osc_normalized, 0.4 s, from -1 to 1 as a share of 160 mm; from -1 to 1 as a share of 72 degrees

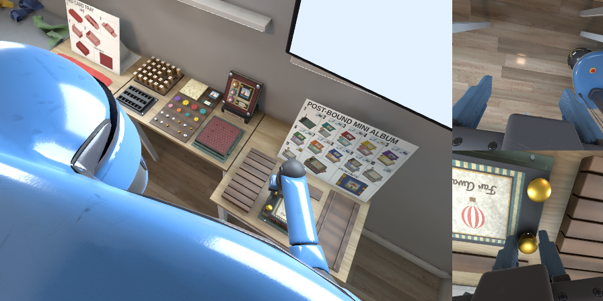R 421 5 78, -1 0 -100, -36 93 0, 31. L 258 698 200, 0 0 -100, 0 -100 0, 94. Base. Camera 85 35 938, 40 25 -88, 54 -84 0

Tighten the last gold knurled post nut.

[0.000, 0.000, 0.000, 0.000, 0.000, 0.000, 1.00, 0.000, 0.000, 0.000, 0.000, 0.000, 0.000, -1.00, 0.000, 0.000, 0.000]
